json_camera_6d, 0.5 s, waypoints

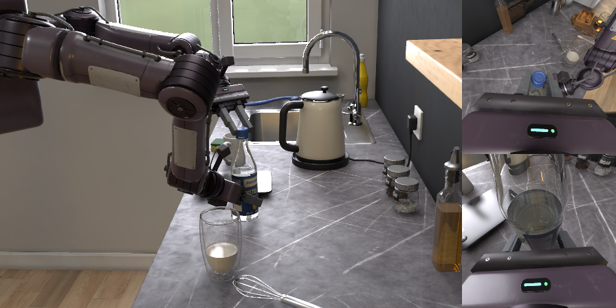R 40 112 1443, 64 29 71, 69 20 -70, 65. L 24 -63 1381, 42 77 -48, -87 19 -45, 30. Camera 621, -4 -95 -32
{"right": {"position": [0.040, 0.112, 1.443], "rotation": [0.341, -0.937, 0.070, 0.686, 0.198, -0.700], "gripper": 0.065}, "left": {"position": [0.024, -0.063, 1.381], "rotation": [0.255, -0.608, -0.752, -0.871, 0.193, -0.452], "gripper": 0.030}}

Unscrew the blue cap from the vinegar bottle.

{"right": {"position": [0.040, 0.112, 1.443], "rotation": [0.344, -0.936, 0.071, 0.685, 0.199, -0.701], "gripper": 0.055}, "left": {"position": [0.026, -0.062, 1.381], "rotation": [0.410, -0.661, -0.629, -0.652, 0.271, -0.709], "gripper": 0.000}}
